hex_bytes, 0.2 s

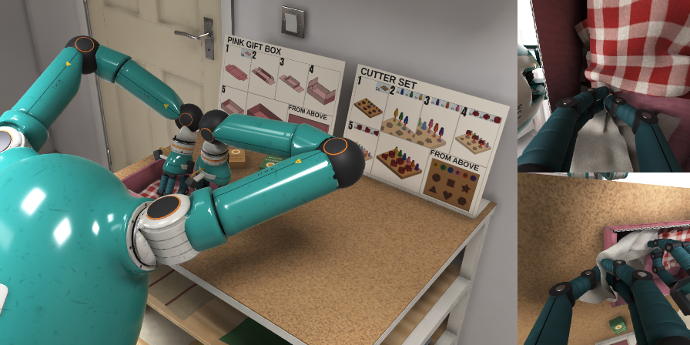R -110 799 1148, -9 97 21, -79 -20 58, 0, tips 0 -8 146, 12 4 147, -12 3 148. L -224 872 1238, -23 93 -30, 54 38 75, 0, tips 0 7 146, 12 0 146, -12 -4 147. Base. Camera 897, 0 53 85, 100 0 0

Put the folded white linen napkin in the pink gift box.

800800800800800800FFF8008008008008008008008008007F880C7D07C17FF800FFF80080380D800800800800800800800800800
